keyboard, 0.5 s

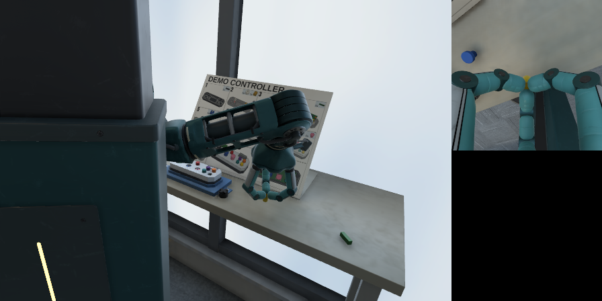R 115 329 525, 0 99 10, -2 10 -99, 6, tips 0 -11 136, 9 5 137, -11 6 137. Base. Camera 376, 2 38 92, 100 -6 0

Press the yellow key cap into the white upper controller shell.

> a86 r22 w67 q4 x6
